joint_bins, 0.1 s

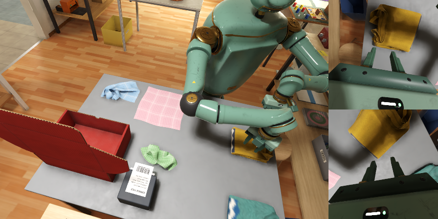R joints 84 35 -69 96 125 -126 -14, 531 -148 120, -6 4 -100, 90 44 -4, 41. L joints 85 15 -78 114 105 -120 100, 447 5 120, 21 -14 -97, -56 -83 0, 41. Torso joints 248. Base. Camera 721 -650 784, -56 25 -79, 34 94 6

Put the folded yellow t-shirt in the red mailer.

128 130 126 132 126 133 141 95 124 129 133 127 128 126 120 95 128 128 128 128
